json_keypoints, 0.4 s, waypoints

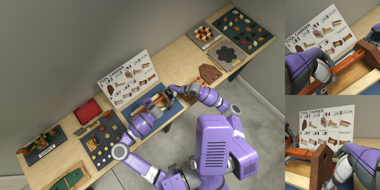R 589 -36 101, -15 61 -78, 97 24 0, 63, tips 15 -6 124, 15 99 125, 6 44 74, -10 40 66. L 552 110 152, -3 -4 -100, -99 -16 3, 18, tips 17 -34 125, 22 -67 124, 4 -66 124, -10 -40 66. Base. Camera 185 222 1349, 36 -7 -93, -38 -92 -8
{"right": {"points": [607.0, -109.3, 194.6, 549.1, -46.1, 101.1, 629.4, -26.6, 101.0], "thumb": [15.3, -6.1, 124.1], "index": [14.9, 99.5, 125.2], "middle": [6.2, 43.5, 74.2], "ring": [-9.9, 39.7, 65.9]}, "left": {"points": [554.7, 114.5, 271.9, 533.0, 106.5, 152.6, 570.4, 112.6, 151.4], "thumb": [17.3, -33.7, 124.6], "index": [22.4, -67.3, 124.4], "middle": [3.5, -66.1, 123.9], "ring": [-9.7, -40.0, 66.2]}, "base": [0.0, 0.0, 0.000]}

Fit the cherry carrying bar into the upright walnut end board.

{"right": {"points": [606.0, -108.0, 190.5, 555.7, -42.9, 96.8, 621.3, -27.1, 96.8], "thumb": [13.2, -2.1, 125.1], "index": [13.9, 97.5, 126.1], "middle": [6.3, 43.6, 74.0], "ring": [-9.9, 39.7, 66.0]}, "left": {"points": [559.2, 97.4, 270.8, 544.8, 90.6, 151.3, 567.4, 94.3, 150.5], "thumb": [18.4, -62.4, 112.6], "index": [21.4, -53.8, 120.5], "middle": [4.8, -53.3, 118.0], "ring": [-9.7, -40.0, 65.5]}}
